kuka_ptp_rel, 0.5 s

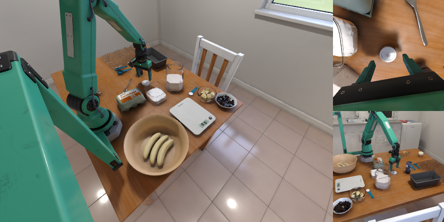R joints -24 25 113 41 0, 380 172 808, 0 0 -100, -41 91 0, 76. Camera 29 -463 1330, 41 47 -79, 76 -65 0

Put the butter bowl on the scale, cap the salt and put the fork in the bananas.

PTP_REL {A1 0.08, A2 4.63, A3 0.89, A4 -5.52, A5 -0.08}
